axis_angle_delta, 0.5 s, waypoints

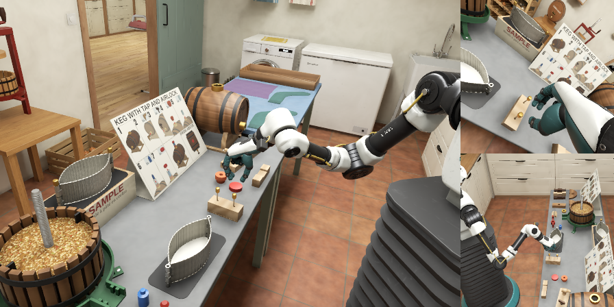R 438 -407 148, 0 0 -100, 79 -61 0, 21, tips 15 29 124, 23 64 125, 7 65 125, -10 40 66, -21 40 59. Base. Camera 719 391 683, -27 -84 -48, -96 26 8

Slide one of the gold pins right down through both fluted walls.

position: 0.7 1.0 -4.7; gripper: 1.9; thumb: 0.0 0.3 0.0; index: 0.0 -0.1 0.0; middle: 0.0 -0.2 0.0; ring: 0.0 0.0 0.0; little: 0.0 0.0 -0.1
base: 0.0 0.0 0.0
